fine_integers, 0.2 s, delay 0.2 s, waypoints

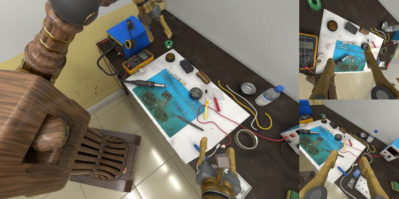R 653 57 225, 21 82 -53, 97 -25 0, 60. L 423 510 242, 42 -11 -90, 89 -17 43, 81. Camera 495 -28 672, -13 44 -89, 98 16 -7
65339,5713,22520,-18401,-14224,-10162,6000,42276,51015,24192,21346,17487,3718,8100

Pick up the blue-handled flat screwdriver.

65359,5708,22519,-18395,-14217,-10163,6000,44791,51002,24035,23657,16196,4613,8100
